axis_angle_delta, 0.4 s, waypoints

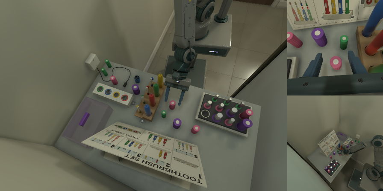R 595 -60 92, 68 -7 -73, -11 -99 -1, 56. Camera 889 -54 775, -39 -20 -90, -24 96 -11

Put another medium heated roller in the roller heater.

position: 0.0 0.0 -4.5; rotation: -0.99 -0.15 0.03 0.1
